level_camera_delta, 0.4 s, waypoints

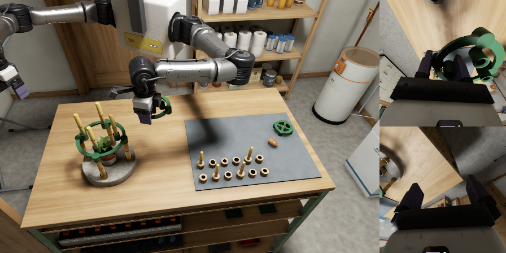R -638 601 727, 0 100 0, -92 0 40, 94. L -129 604 615, 0 100 0, 19 0 98, 43. Base. Camera 882, 2 73 68, 100 -2 0

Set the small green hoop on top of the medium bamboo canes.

R500500500 L366451450500483501490 B500500500
